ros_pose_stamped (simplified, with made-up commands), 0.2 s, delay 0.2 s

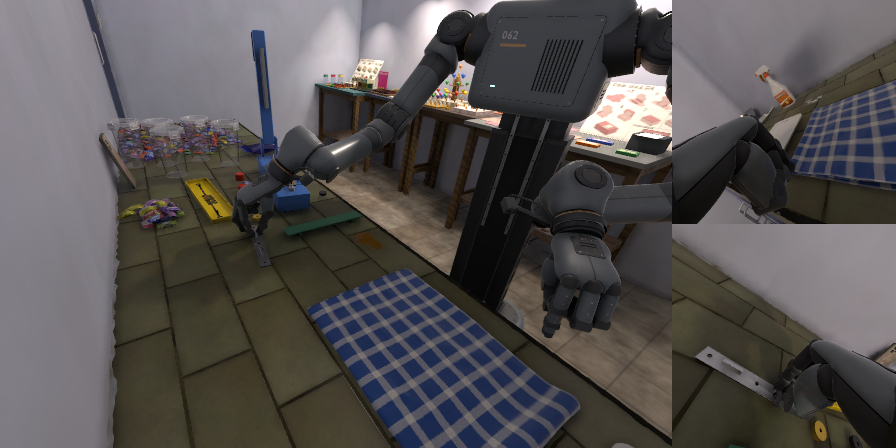R 714 -320 18, 6 -2 -100, 87 -49 6, 4, tips 16 37 124, 24 54 125, 6 61 125, -13 40 65. L 599 253 71, 31 15 -94, -85 -40 -34, 0, tips 24 -44 81, 24 -47 124, 6 -44 75, -13 -41 67. Base. Camera 1031 228 395, -64 -59 -50, -69 72 4
right_pose: {position: {x: 0.7135, y: -0.3197, z: 0.0182}, orientation: {x: 0.862, y: 0.507, z: 0.020, w: 0.026}}
right_gripper: {position: 0.0039}
right_thumb: {thumb_x: 0.0161, thumb_y: 0.0370, thumb_z: 0.1238}
right_index: {index_x: 0.0241, index_y: 0.0541, index_z: 0.1253}
right_middle: {middle_x: 0.0056, middle_y: 0.0606, middle_z: 0.1249}
right_ring: {ring_x: -0.0132, ring_y: 0.0404, ring_z: 0.0646}
left_pose: {position: {x: 0.5991, y: 0.2530, z: 0.0711}, orientation: {x: -0.831, y: 0.529, z: -0.090, w: 0.147}}
left_gripper: {position: 0.0000}
left_thumb: {thumb_x: 0.0237, thumb_y: -0.0436, thumb_z: 0.0808}
left_index: {index_x: 0.0235, index_y: -0.0474, index_z: 0.1239}
left_middle: {middle_x: 0.0056, middle_y: -0.0441, middle_z: 0.0748}
left_ring: {ring_x: -0.0131, ring_y: -0.0407, ring_z: 0.0667}
base: {forward: 0.0000, left: 0.0000, turn_left: 0.000}

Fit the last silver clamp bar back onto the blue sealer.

right_pose: {position: {x: 0.7130, y: -0.3202, z: 0.0415}, orientation: {x: 0.862, y: 0.506, z: 0.020, w: 0.026}}
right_gripper: {position: 0.0000}
right_thumb: {thumb_x: 0.0201, thumb_y: 0.0650, thumb_z: 0.1115}
right_index: {index_x: 0.0231, index_y: 0.0373, index_z: 0.1185}
right_middle: {middle_x: 0.0056, middle_y: 0.0476, middle_z: 0.1188}
right_ring: {ring_x: -0.0132, ring_y: 0.0403, ring_z: 0.0607}
left_pose: {position: {x: 0.5992, y: 0.2529, z: 0.0714}, orientation: {x: -0.831, y: 0.529, z: -0.090, w: 0.148}}
left_thumb: {thumb_x: 0.0237, thumb_y: -0.0440, thumb_z: 0.0809}
left_index: {index_x: 0.0233, index_y: -0.0468, index_z: 0.1239}
left_middle: {middle_x: 0.0056, middle_y: -0.0439, middle_z: 0.0754}
left_ring: {ring_x: -0.0135, ring_y: -0.0407, ring_z: 0.0666}
